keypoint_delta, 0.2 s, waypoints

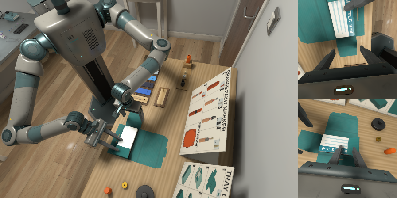R -251 816 234, 59 78 -21, -31 -2 -95, 44. L -174 804 387, 1 100 2, -95 0 30, 103. Base. Camera 867, -9 84 53, 99 10 0

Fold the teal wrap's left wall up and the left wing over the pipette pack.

R501507497499502510497504501 L502489502507500497494500501 B500500500
